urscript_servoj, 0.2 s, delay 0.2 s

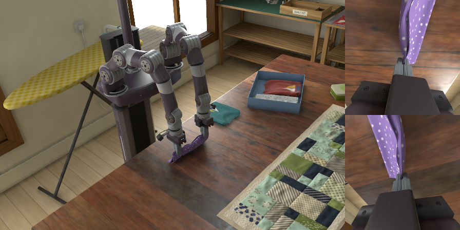R joints -14 46 29 91 0 12 -76, 425 -95 83, 1 0 -100, 100 2 1, 4. L joints -15 40 42 84 0 14 -75, 420 96 83, 1 0 -100, -100 -1 -1, 5. Torso joints 824. Base. Camera 1503 -876 1214, -67 48 -56, 63 77 -9
servoj([-0.2524, 0.8096, 0.5111, 1.5932, -0.0038, 0.2121, -1.3309]) # right
rq_move(244) # right
servoj([-0.2542, 0.6918, 0.7287, 1.4574, -0.0008, 0.2512, -1.3011]) # left
rq_move(243) # left
set_torso([0.824])
set_base([0.000, 0.000, 0.0000])

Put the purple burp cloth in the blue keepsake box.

servoj([-0.2892, 0.6234, 0.5231, 1.7498, -0.0192, 0.2345, -1.1502]) # right
rq_move(241) # right
servoj([-0.2387, 0.5471, 0.7036, 1.5513, 0.0060, 0.3266, -1.4522]) # left
rq_move(238) # left
